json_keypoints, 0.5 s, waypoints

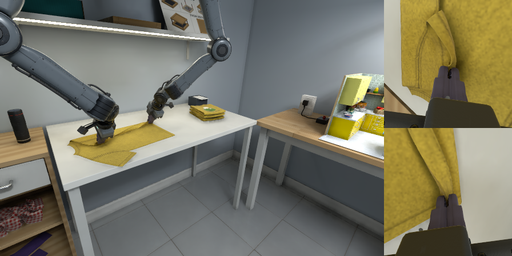R 299 -154 32, 57 5 -82, 81 9 57, 4. L 189 152 32, 57 6 -82, -82 -7 -57, 3. Base. Camera -649 332 417, 70 -60 -38, -64 -77 5
{"right": {"points": [230.2, -160.2, 129.8, 289.2, -154.9, 24.8, 308.6, -152.9, 38.5]}, "left": {"points": [119.9, 145.0, 130.1, 179.2, 150.8, 25.3, 197.9, 152.5, 38.5]}, "base": [0.0, 0.0, 0.000]}

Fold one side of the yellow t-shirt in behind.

{"right": {"points": [230.1, -160.3, 129.8, 283.2, -155.6, 20.5, 314.7, -152.3, 42.9]}, "left": {"points": [119.0, 145.5, 129.7, 175.2, 150.6, 22.6, 201.1, 153.0, 41.1]}, "base": [-0.1, 0.1, 0.000]}
